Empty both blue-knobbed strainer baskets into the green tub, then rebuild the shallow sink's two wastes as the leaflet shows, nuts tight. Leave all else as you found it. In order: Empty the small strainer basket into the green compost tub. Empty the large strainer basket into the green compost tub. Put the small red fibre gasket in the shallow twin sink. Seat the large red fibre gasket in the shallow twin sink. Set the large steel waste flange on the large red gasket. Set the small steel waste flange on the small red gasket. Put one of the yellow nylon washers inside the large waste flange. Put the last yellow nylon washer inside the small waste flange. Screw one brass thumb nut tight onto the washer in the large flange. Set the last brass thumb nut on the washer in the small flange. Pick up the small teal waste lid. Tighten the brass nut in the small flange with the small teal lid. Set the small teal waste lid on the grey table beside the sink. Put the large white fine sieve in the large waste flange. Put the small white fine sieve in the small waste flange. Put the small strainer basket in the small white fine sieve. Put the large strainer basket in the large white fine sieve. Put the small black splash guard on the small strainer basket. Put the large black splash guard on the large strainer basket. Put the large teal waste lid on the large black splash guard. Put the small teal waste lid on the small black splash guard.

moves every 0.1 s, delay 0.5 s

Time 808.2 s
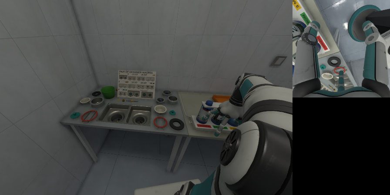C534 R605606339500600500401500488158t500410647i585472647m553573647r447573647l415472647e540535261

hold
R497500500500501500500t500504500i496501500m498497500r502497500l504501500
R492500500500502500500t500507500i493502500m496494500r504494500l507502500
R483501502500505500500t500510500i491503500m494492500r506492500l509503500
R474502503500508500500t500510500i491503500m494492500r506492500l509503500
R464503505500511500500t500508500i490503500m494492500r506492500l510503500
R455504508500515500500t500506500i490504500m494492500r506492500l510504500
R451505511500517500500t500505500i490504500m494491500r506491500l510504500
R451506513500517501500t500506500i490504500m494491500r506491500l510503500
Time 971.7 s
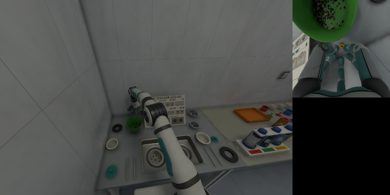C535 R474669431503600504483497598028t500478646i521493647m513518647r487518647l479494647e512585336

hold
hold
hold
hold
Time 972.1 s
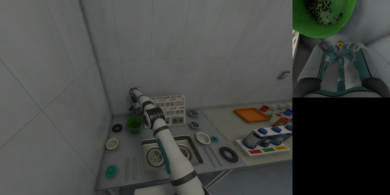C535 R475675435503600502483498598028t500478646i521493647m513518647r487518647l479494647e511596340

hold
R502498498
hold
R502498499
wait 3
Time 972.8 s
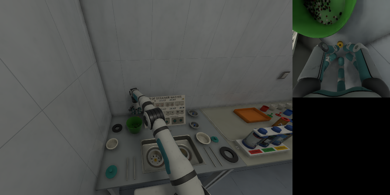C535 R475676436503600502483498598028t500478646i521493647m513518647r487518647l479494647e511596341

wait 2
R502503500500499500500
R504508502500498500500
R505512503499498500500
R505515502499498500500
R504519500
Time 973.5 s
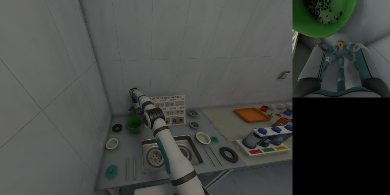C535 R475676436503600502483498598028t500478646i521493647m513518647r487518647l479494647e511596341

R503520499
R502519499
R502516499
R502512499
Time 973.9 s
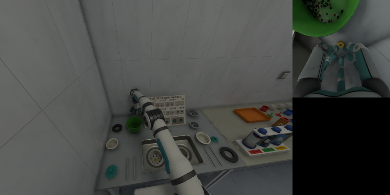C535 R476678437503600502481499598028t500478646i521493647m513518647r487518647l479494647e511600342

R501508499
R501504499
hold
hold
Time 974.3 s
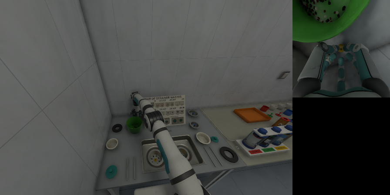C535 R477688437503600501480500598028t500478646i521493647m513518647r487518647l479494647e511604343

Rt500501500i498501500m499498500r501498500l502500500
Rt500505500i495502500m497495500r503496500l505501500
Rr503496500
Rt500505500i495502500m496495500r503495500l506502500
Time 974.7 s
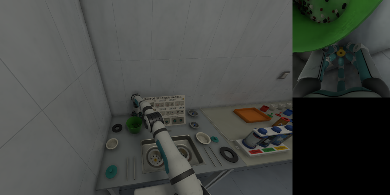C535 R477693437503600501480499598028t500478646i521493647m513518647r487518647l479494647e511607343

Rt500501500i498501499m498498499r501498499l503501499
Rt500504498i494502496m495494496r504495496l507502496
Rt500505496i492502495m494492494r505493495l509503494
Rt500506497i493502497l508503496
Ri494502498
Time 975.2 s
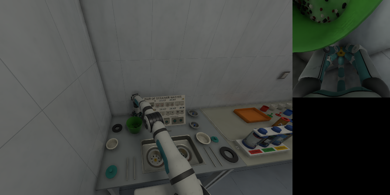C535 R477692437503600501480499598021t500481647i518494647m511515648r489515647l482494647e511607344

hold
Ri494502497r504495497
hold
hold
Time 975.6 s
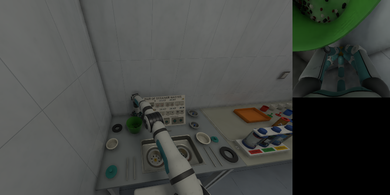C535 R477692438503600501480499598013t500486645i514495645m509511645r491512645l485495646e511607344

hold
R501500498
R501498498
R501495498
R501491499
R501489499
R501490499
R501493499
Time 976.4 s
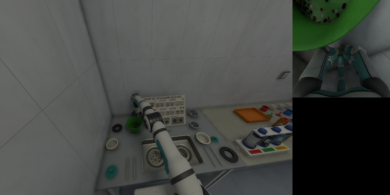C535 R477692438503600501480499598013t500486645i514495646m508511645r491512646l485495646e511607344

hold
hold
hold
R501493498
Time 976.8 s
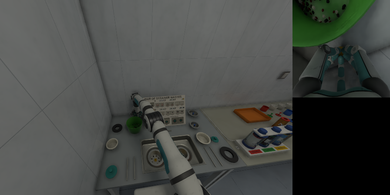C535 R477689437503600501480499598013t500486645i514495646m508511645r491512645l485495646e511605343

R501487498
R500478498
R500471497500499500500
R498464493501498500500
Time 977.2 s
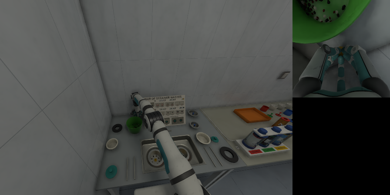C535 R477688437503600501480499598013t500486645i514495646m508511645r491512645l485495646e511604343

R497463488501497500500
R497466482501493500500
R498472476501489501500
R500481472500486501500
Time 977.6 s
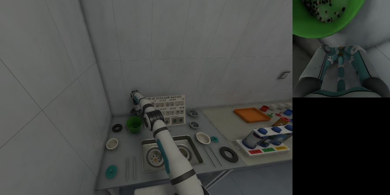C535 R477681437503600501479499598013t500486645i514495646m508511645r491512645l485495646e512602342

R502490469499484500500
R503495469498483500500
R503495471498483500500
R502492478499486500500
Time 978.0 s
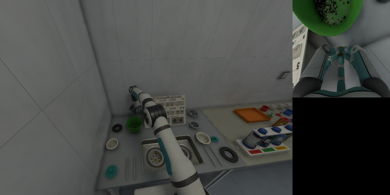C535 R475667431503600503471498596013t500486645i514495646m508511645r491512645l485495646e512588337

R502490484499489500500
R505491488499490500500
R508495488499490500500
R512500483500487500500
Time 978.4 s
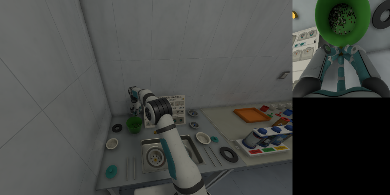C535 R476663419502600503449498586013t500486645i514495646m508511645r491512645l485495646e514571328

R515504479500484500500
R516506477499483500500
R516507476499482500500
R516507476500482500500
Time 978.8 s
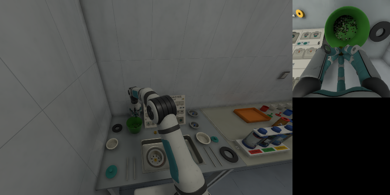C535 R477660412501600502434499575013t500486645i514495646m508511645r491512645l485495646e515564323

R516507476500482500500
R516507476500482500500
R517507477499483500500
R517506477499483499500
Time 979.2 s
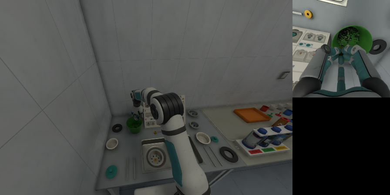C535 R483662403501600501418500557013t500486645i514495646m508511645r491512645l485495646e519558317

R516507476500482500500
R516507476500482500500
R516506476499483500500
R516507476499483500500
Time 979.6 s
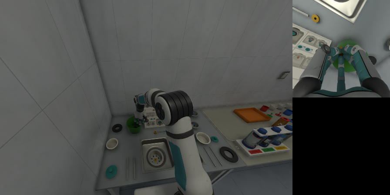C535 R488666394500600502406499535013t500486645i514495646m508511645r491512645l485495646e522552311

R516507477500482500500
R516507477500482499500
R516507476500482499500
R516507476500482500500
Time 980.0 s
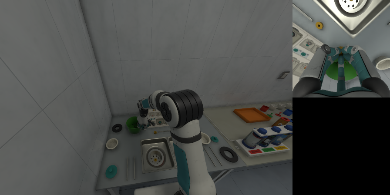C535 R496669383500600501400500505013t500486645i514495646m508511645r491512645l485495646e526547305

R517506476499483500500
R517507476499483500500
R516507477500482500500
R516507477500482500500
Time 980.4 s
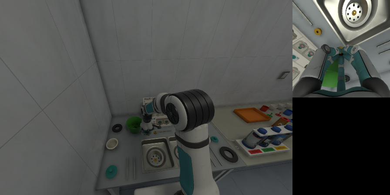C535 R502673373500600501402501478013t500486645i514495646m508511645r491512645l485495646e529544300

R516508477499482500500
R515510477499483500500
R515513478500483500500
R513519481500482500500
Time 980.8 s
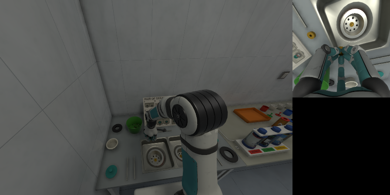C535 R509677362500600500412500453013t500486645i514495646m508511645r491512645l485495646e532541295

R511526484500482500500
R509535488500483500500
R506542492500484500500
R503542496500487499500
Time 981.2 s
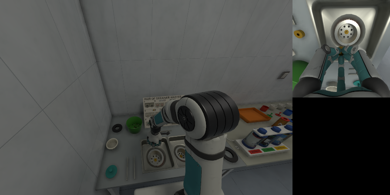C535 R516681353500600500428500431013t500486645i514495646m508511645r491512645l485495646e534540291

R501536499500490500500
R501524499500494500500
R502514499500497500500
R501505499
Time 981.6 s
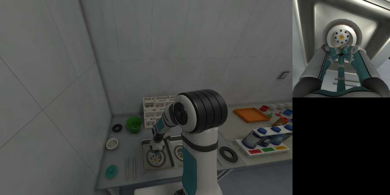C534 R519692347500600500447500415013t500486645i514495646m508511645r491512645l485495646e533542297

hold
R501499499501500500500
hold
hold
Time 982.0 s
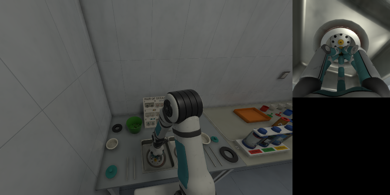C535 R520709346501600499461499408013t500486645i514495646m508511645r491512645l485495646e529550311

hold
hold
hold
hold
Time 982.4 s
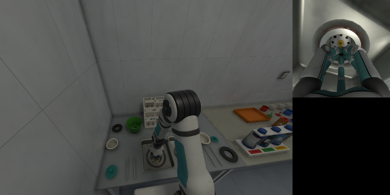C535 R520710346500600500462500408013t500486645i514495646m508511645r491512645l485495646e529551313

R500503500
R500508500
R500514500
R501518500
R501518499
R501515499
R501511499
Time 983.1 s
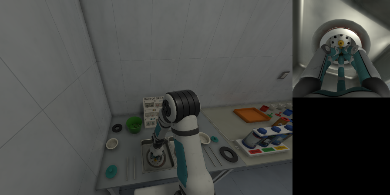C535 R520711346501600500462500408013t500486645i514495646m508511645r491512645l485495646e529552314

R501508499
hold
R501500499
hold
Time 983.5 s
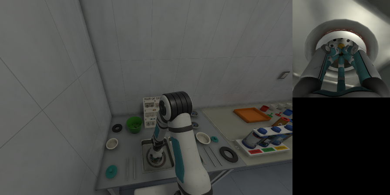C535 R520719346501600499462500408013t500486645i514495646m508511645r491512645l485495646e527557320

hold
R501499499500517501500
R501499499500535501500
R500500499500544500500
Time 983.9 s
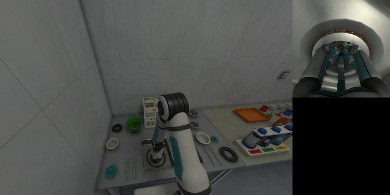C535 R520722346501600500462500408013t500486645i514495646m508511645r491512645l485495646e526560323

R500500499500548500500
R501499499500550500500
R501499499500551500500m496495497l507503496
R500499499500551500500
R500499499500551500500
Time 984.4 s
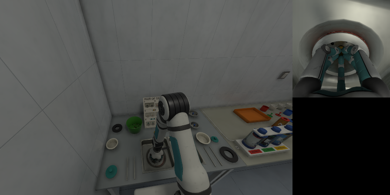C535 R520722346500600500439500420013t500486645i514495646m509511645r491512645l485495646e526560323

R501499499500551500500
R501499499500551500500
R501499499500551501500
R501499499500551501500
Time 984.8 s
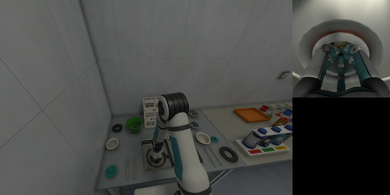C535 R520722346500600500400500493013t500486645i514495646m508511645r491512645l485495646e526560323

R501500499499551500500
R500500499499551500500
R500499498500551500500
R501499498500551500500
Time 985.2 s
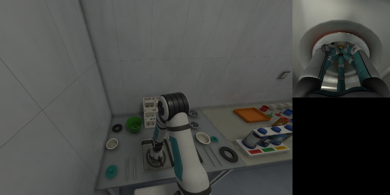C535 R520722346500600500424500565013t500486645i514495646m508511646r491512645l485495646e526560323

R501499498500549500500
R501499498500531500500
R500499498
hold
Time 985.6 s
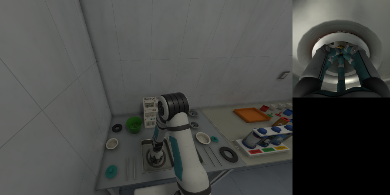C535 R520722346500600500492500600012t500488644i513495645m509511646r491512646l484496647e526561323

Rt500499500i498501499m496496497r502495497l507501496
R501499499500500500500t500498501i500500501m497498498r501497498l505500497
Rl505500497
Rr501497499l504501498
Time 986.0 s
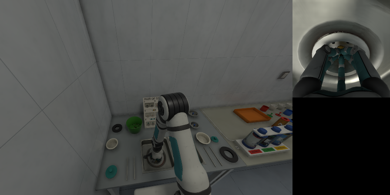C535 R520722346500600500546499589012t500488644i511496644m509511646r492513646l485496646e526561323

Ri499500499
hold
Rt500502499i497501497m495495496r503494497l507502496
Ri497501498m495495497
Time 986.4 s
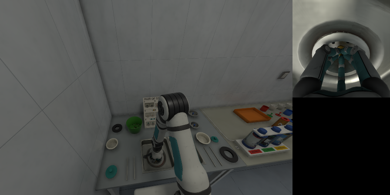C535 R520722346501600501547499588012t500487644i512496645m509511646r492512645l485496646e526561323

R500500499500503500500
R499500499500508501500
R499500499500510501500t500499500i499500499m496496497r501499499l507501497
R500500499500511500500t500498501i501500501m498497498r499502501l505499498
R500500499500523500500m497497498l506499498
R500500499500539501500t500501500i497501499m495495497r500499500l508500497
R500500499500548501500t500502499r501498499l508501496
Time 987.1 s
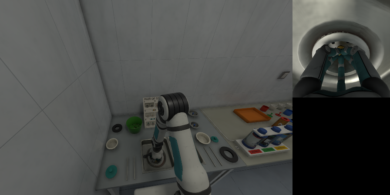C535 R520722346501600501550499586008t500488644i510497644m509511646r494508644l484496646e526561323

R501500499500551500500
R501500499500551500500
R500500499500551501500
R500500499500551501500t500498501i501499500m496497498r498502501l504500498
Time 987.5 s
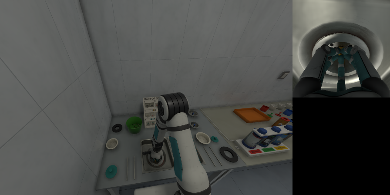C535 R520722346500600501574499567010t500486645i511496645m510511646r494509644l484497646e526560323

R501500499500551500500t500499501l504500498
R501501498499548500500
R500501498500543500500t500502499i497501499m494495496r501498499l504502498
R500500499500529500500
